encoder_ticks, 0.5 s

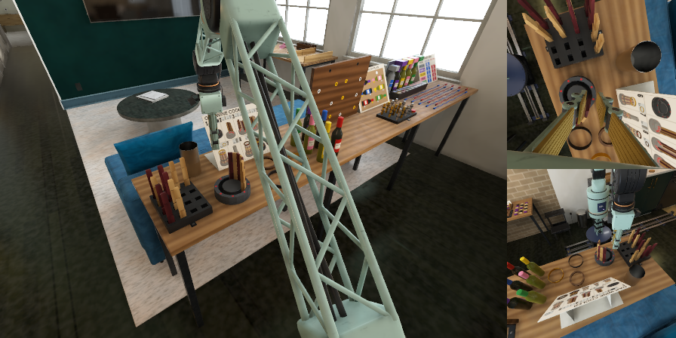R joints 16 48 74 0 58 -83, 927 -266 247, 0 0 -100, 92 -39 0, 26. Torso joints 152. Base. Camera 50 158 810, 65 -47 -59, -59 -81 0
2235,2593,2890,2047,2708,1101,26,152,0,0,2048

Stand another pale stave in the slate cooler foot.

2151,2627,2821,2047,2744,928,26,152,0,0,2048
